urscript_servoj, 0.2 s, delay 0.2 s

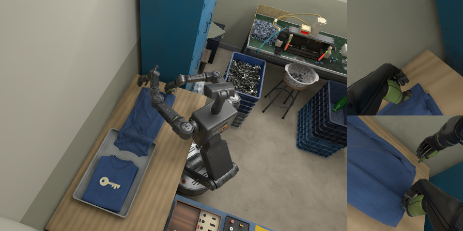R joints 75 24 -82 94 58 -67 38, 513 -1 859, -9 -6 -99, 81 57 -11, 0, tips 15 45 121, 17 58 125, 4 53 123, -13 51 122, -28 53 109. L joints 85 7 -94 40 54 -72 76, 708 138 876, 0 0 -100, -82 -57 0, 20, tips 15 -30 125, 21 -64 126, 4 -64 126, -13 -65 121, -28 -67 109. Torso joints 374. Base. Camera -442 823 2490, 39 -37 -84, -58 -81 9
servoj([1.3079, 0.4139, -1.4329, 1.6458, 1.0132, -1.1730, 0.6576]) # right
rq_move(255) # right
set_thumb([0.015, 0.045, 0.121]) # right
set_index([0.017, 0.058, 0.125]) # right
set_middle([0.004, 0.053, 0.123]) # right
set_ring([-0.013, 0.051, 0.122]) # right
set_little([-0.028, 0.053, 0.109]) # right
servoj([1.4903, 0.1141, -1.6339, 0.6996, 0.9411, -1.2588, 1.3348]) # left
rq_move(203) # left
set_thumb([0.015, -0.030, 0.125]) # left
set_index([0.021, -0.064, 0.126]) # left
set_middle([0.004, -0.064, 0.126]) # left
set_ring([-0.013, -0.065, 0.121]) # left
set_little([-0.028, -0.067, 0.109]) # left
set_torso([0.374])
set_base([0.000, 0.000, 0.0000])

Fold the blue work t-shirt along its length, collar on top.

servoj([1.3090, 0.4030, -1.4329, 1.6258, 1.0175, -1.1718, 0.6483]) # right
set_thumb([0.019, 0.068, 0.109]) # right
set_index([0.019, 0.039, 0.117]) # right
set_middle([0.005, 0.048, 0.121]) # right
set_ring([-0.013, 0.052, 0.122]) # right
set_little([-0.028, 0.054, 0.109]) # right
servoj([1.4902, 0.1138, -1.6338, 0.6985, 0.9413, -1.2584, 1.3342]) # left
rq_move(202) # left
set_thumb([0.015, -0.029, 0.125]) # left
set_index([0.021, -0.065, 0.126]) # left
set_middle([0.004, -0.064, 0.125]) # left
set_ring([-0.013, -0.065, 0.122]) # left
